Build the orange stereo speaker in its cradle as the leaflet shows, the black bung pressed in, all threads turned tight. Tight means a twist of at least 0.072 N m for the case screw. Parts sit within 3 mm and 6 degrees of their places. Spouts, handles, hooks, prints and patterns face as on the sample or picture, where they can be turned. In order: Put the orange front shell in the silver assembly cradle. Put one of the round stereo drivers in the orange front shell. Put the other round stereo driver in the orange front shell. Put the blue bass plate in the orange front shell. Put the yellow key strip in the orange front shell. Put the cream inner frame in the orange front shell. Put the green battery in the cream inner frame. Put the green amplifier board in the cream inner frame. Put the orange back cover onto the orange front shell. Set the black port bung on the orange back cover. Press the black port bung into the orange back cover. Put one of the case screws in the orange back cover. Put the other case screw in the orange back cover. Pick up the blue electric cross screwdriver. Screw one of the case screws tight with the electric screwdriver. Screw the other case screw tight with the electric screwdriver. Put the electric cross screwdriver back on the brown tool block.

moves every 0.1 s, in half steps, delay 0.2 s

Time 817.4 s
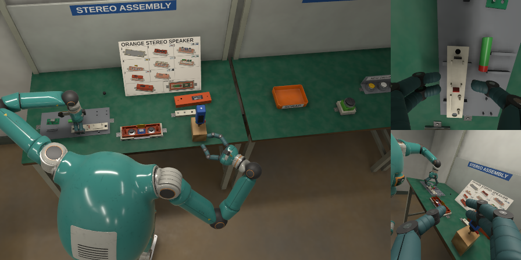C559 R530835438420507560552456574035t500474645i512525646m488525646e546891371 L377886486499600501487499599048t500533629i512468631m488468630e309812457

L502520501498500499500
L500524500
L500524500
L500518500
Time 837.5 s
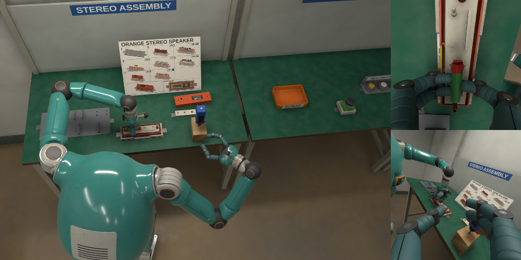C559 R530835438420507560552456574035t500474645i512525646m488525646e546891371 L442888483499600501514501401011t500515628i512487629m488487629e368823492

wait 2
L498512499
L498508499
L498502499
L498500499
L500500500
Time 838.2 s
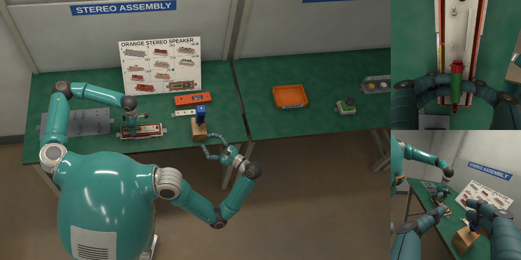C559 R530835438420507560552456574035t500474645i512525646m488525646e546891371 L442888483499600501514501401011t500515628i512487629m488487629e369824492

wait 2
Lt500491495i500507497m500508497
Lt500500499i500501500m500501500
Lt500502500i500499500m500499500
Lt500502500i500498500m500497500
Lt500503500i500497500m500497500
Li500497500
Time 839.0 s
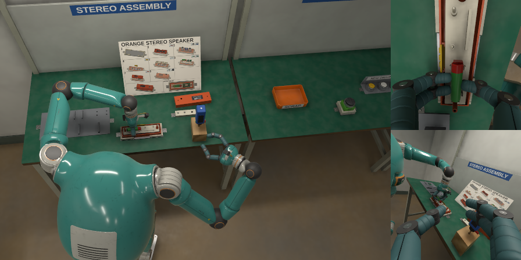C559 R530835438420507560552456574035t500474645i512525646m488525646e546891371 L442888483498600501514501401015t500517629i512485630m488485630e369823492

hold
Lm500499500
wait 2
L500494500
L499486502
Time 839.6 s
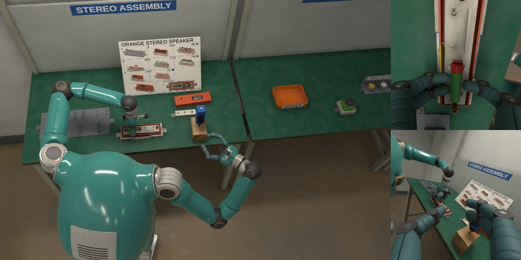C559 R530835438420507560552456574035t500474645i512525646m488525646e546891371 L442888483498600501514501401020t500519629i512482630m488482630e369824492

L497476500
L494468501500496500500
L486462501500488500500t500500501i500500501
L476460504500480500500
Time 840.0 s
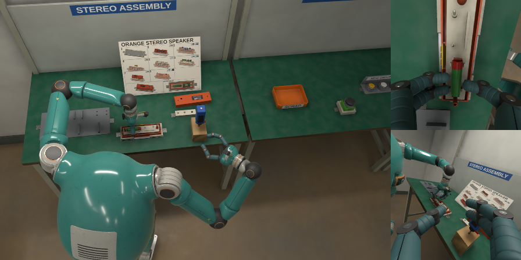C559 R530835438420507560552456574035t500474645i512525646m488525646e546891371 L442885483498600501515501401020t500519629i512482630m488482630e368822492

L466470506500472500500
L459482505499466502500
L456492506499464502500e457484493
L456496506500464500500
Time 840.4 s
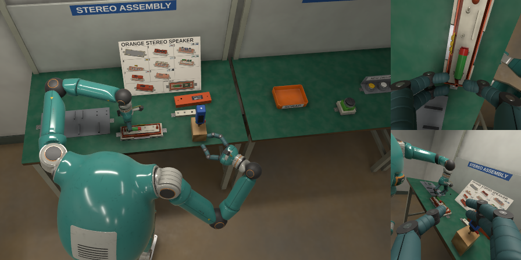C559 R530835438420507560552456574035t500474645i512525646m488525646e546891371 L436877484499600501532501405020t500519630i512482631m488482630e363818491

L456498506500464500500
L456500506500464500500
L458502507500464500500
L458500507500464500500
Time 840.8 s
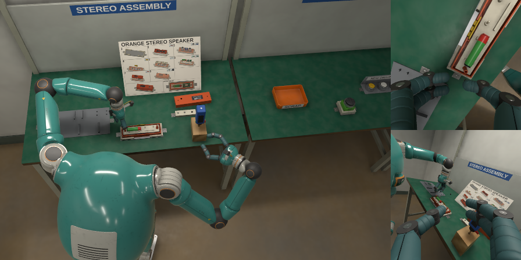C559 R530835438420507560552456574035t500474645i512525646m488525646e546891371 L426876485499600500557501418020t500519630i512482631m488482630e353815488

L456500506500464500500
L456500506500464500500
L456500506499464502500
L456500506499464502500
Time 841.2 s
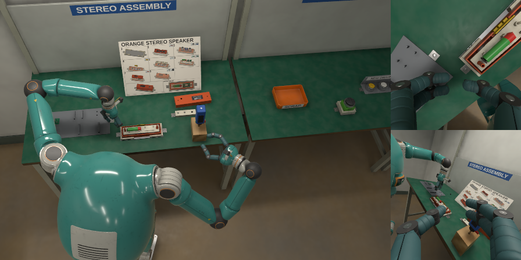C559 R530835438420507560552456574035t500474645i512525646m488525646e546891371 L416876486499600500577501436020t500519630i512482631m488482630e343815485

L456500506500464500500
L458500507500464500500
L457500508500464500500e462490474
L455500507500464500500
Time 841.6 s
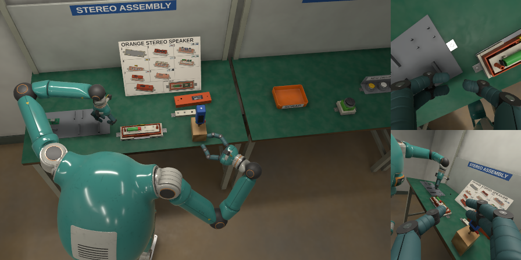C559 R530835438420507560552456574035t500474645i512525646m488525646e546891371 L407876487500600499592500460020t500519630i512482631m488482630e334814480

L456500506500464500500
L456502506499464502500
L456500506502464501500
L456500506502464501500
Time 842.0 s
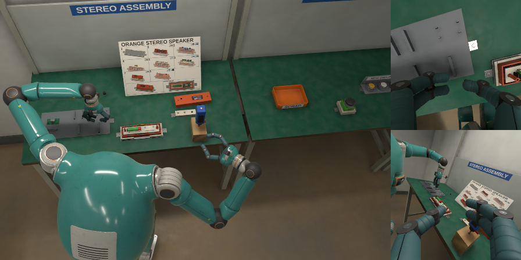C559 R530835438420507560552456574035t500474645i512525646m488525646e546891371 L397877489500600499599500487020t500519630i512482631m488482630e325813474

L458500507500464500500
L458500507500464500500
L456500506500464500500
L456500506500464500500
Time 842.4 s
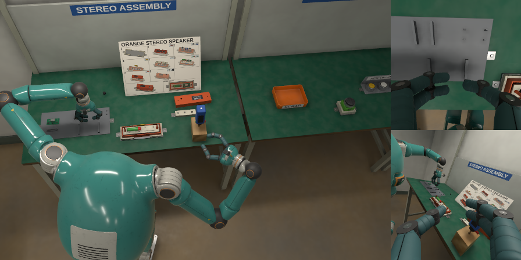C559 R530835438420507560552456574035t500474645i512525646m488525646e546891371 L387877490500600500599500515020t500519630i512482631m488482630e317812467

L456500506499464502500
L458500507499464502500
L458500507500464500500
L456500506502464501500
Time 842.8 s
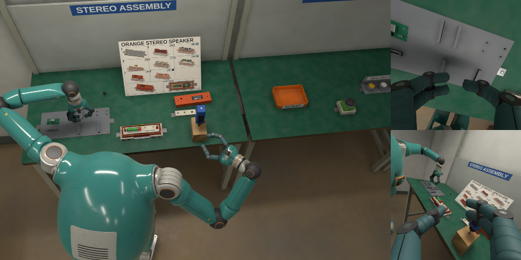C559 R530835438420507560552456574035t500474645i512525646m488525646e546891371 L378877491500600499591500541020t500519630i512482631m488482630e311812460

L456500506502464501500
L456500506500464500500
L457500508500464500500
L457500508500464500500
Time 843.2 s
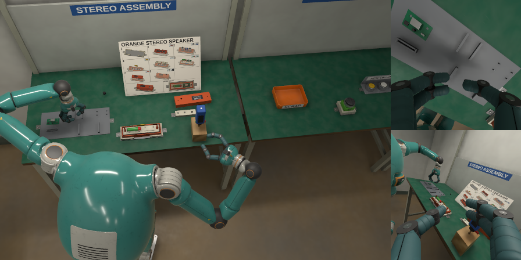C559 R530835438420507560552456574035t500474645i512525646m488525646e546891371 L368877492500600500576500565020t500519630i512482631m488482630e306811452

L456500506500464500500
L456500506499464502500
L456500506500464503500
L456500506502464501500
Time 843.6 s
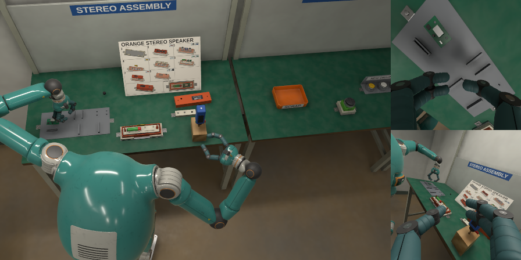C559 R530835438420507560552456574035t500474645i512525646m488525646e546891371 L358877493500600500556500583020t500519630i512482631m488482630e303810445

L456500506500464500500
L458504507500464500500
L458512507500464500500
L458522507500466500500
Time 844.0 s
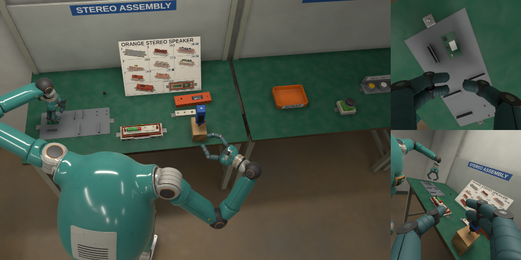C559 R530835438420507560552456574035t500474645i512525646m488525646e546891371 L349877495500600500531500595020t500519630i512482631m488482630e300809439

L458530507502466501500
L461538507500468503500
L469538506499474502500
L479532503500482500500
